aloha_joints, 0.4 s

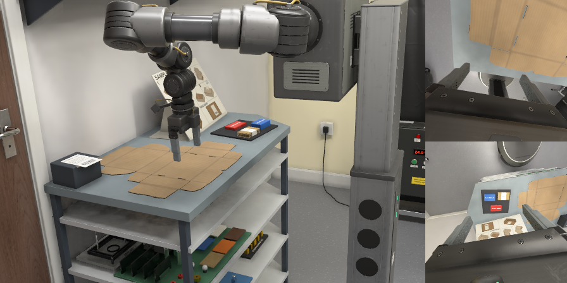R joints 4 130 0 126 -59 35 132, 344 -472 412, 7 10 -99, -7 99 9, 110. L joints 97 24 -119 122 -60 -8 3, 414 160 133, 0 -7 -100, -2 -100 7, 110. Torso joints 810. Base. Camera -297 1376 628, 43 -84 -32, -90 -44 -5
[1.692, 0.414, -2.084, 2.128, -1.045, -0.146, 0.049, 1.00, 0.074, 2.266, -0.006, 2.196, -1.037, 0.619, 2.301, 1.00, 0.810, 0.000, 0.000, 0.000]

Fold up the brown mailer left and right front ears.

[1.691, 0.413, -2.084, 2.126, -1.045, -0.146, 0.048, 1.00, 0.306, 2.047, -0.293, 2.204, -1.031, 0.532, 1.988, 1.00, 0.810, 0.000, 0.000, 0.001]
